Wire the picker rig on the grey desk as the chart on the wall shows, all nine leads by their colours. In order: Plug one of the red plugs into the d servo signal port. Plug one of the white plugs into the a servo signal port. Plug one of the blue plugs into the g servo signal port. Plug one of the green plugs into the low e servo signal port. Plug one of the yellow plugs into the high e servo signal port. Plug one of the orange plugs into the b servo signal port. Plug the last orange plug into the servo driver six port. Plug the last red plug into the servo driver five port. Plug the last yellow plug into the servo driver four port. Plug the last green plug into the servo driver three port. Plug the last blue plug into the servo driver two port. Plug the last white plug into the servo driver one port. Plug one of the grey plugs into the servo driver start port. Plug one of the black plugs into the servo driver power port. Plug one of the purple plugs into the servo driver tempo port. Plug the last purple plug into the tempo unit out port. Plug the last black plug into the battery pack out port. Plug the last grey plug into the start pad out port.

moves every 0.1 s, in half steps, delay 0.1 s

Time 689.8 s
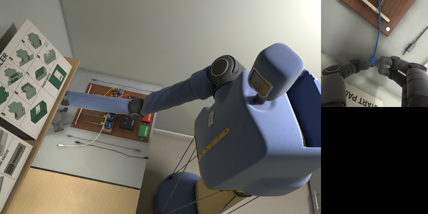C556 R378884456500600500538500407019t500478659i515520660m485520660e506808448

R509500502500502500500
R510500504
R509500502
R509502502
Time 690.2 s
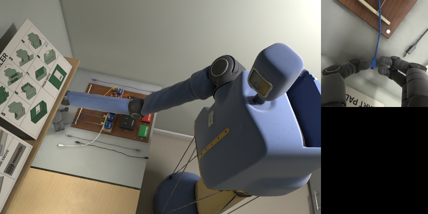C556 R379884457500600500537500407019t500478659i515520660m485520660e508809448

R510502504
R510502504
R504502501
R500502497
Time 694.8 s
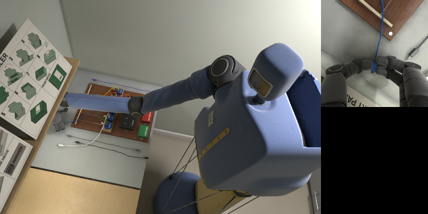C556 R379883458502600509540507409005t500484659i515512660m485513660e506807450

hold
R503496500
hold
hold
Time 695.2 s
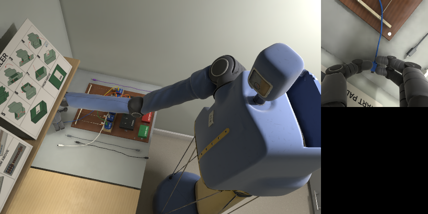C556 R379882458503600509541507409005t500484659i515512660m485513660e506807450

hold
hold
R510476501500504511500
R521452506501506525500
R536436511500512535500
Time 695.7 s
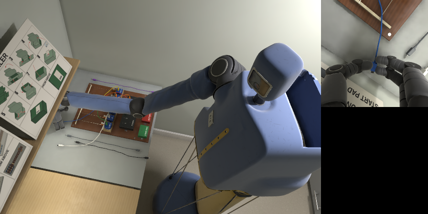C556 R381878459494599509538510408005t500484659i515512660m485513660e514814450

R542426514499520543500t500505498i500496498m500495498
R546424518498528544500
R549426521496532545500
R549432521495536544500t500505497
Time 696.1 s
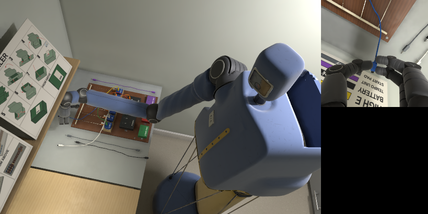C556 R389862462465593511515518403005t500485659i515512660m485513661e538829454

R549438518493540543500
R549442518490542543500
R552448518489540541500
R554452518485540540500
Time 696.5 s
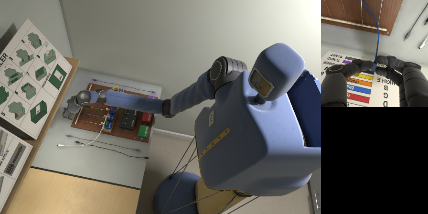C556 R399850467444580520481511402005t500485659i515512660m485513661e560833473

R556456519480540539500
R556460519476540538500
R557466518475538536500
R557472515470538535500
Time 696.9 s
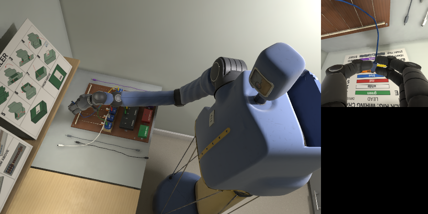C556 R410841471430567525454486412005t500485659i515512660m485513661e576830492

R557476515469536534500e570506513
R556478513469536534500e566512493
R554482512467536535500
R556486511467536535500
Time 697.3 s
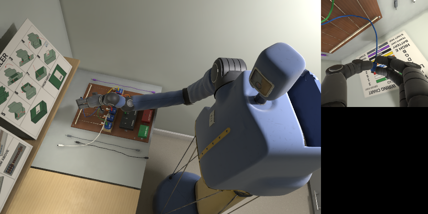C556 R421837474422556529442454433005t500485659i515512660m485513661e591833491

R557488509467536535500
R556488508467536535500
R557490506465534535500
R557492503463530534500
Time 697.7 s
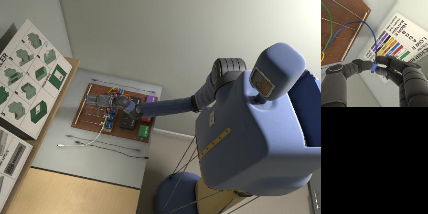C556 R432834476418544536444426463005t500485659i515512660m485513661e605838479

R560492503460528534500e575510455
R559494500456524533500
R561496499455522532500
R562496498453518530500
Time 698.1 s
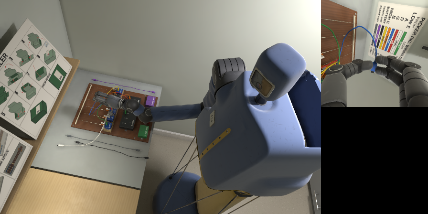C556 R445833477415537538460408499005t500485659i515512660m485513661e622839470

R564498496452516529500
R565500495452512526500
R568502494450512525500
R572508493447510525500
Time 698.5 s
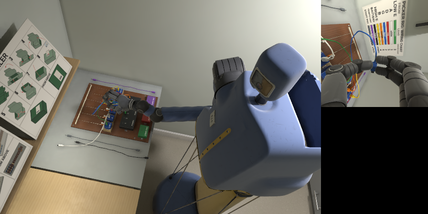C556 R456833476412534534477408532005t500485659i515512660m485513661e636837468

R576510491449510526500e601460514
R582516488449510526500e605456510
R583522487449510526500e606452500
R586536487450510527500e604448493
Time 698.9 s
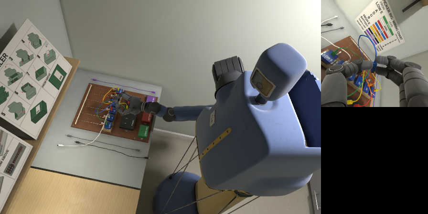C556 R475837474409529528499428570005t500485659i515512660m485513661e662827468

R583548487450510527500
R572572487452506529500
R553590489453504530500
R524598495461502527500
